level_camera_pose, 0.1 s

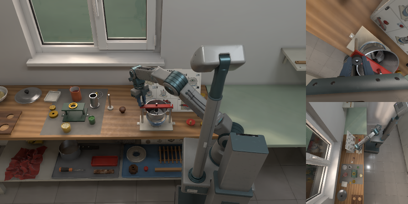R -53 1085 1204, 13 98 -12, 72 -1 69, 26. Base. Camera 1272, 1 67 75, 100 -1 0
R487771551513598488572499569026 B500500500

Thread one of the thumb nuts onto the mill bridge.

R486771551512598488572499569038
